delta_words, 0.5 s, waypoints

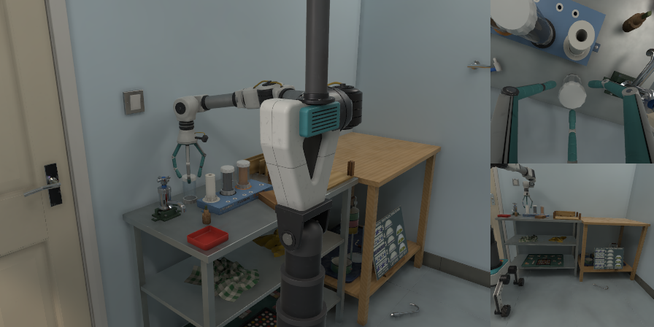R -237 582 1658, 0 100 0, -81 0 -59, 76, tips 0 -45 199, 39 22 200, -38 22 199. Base. Camera 1506, 0 30 95, 100 1 0

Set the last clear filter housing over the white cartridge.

R right 0 ccw 1 close 26t500511500i491494500m508495500 B500500500
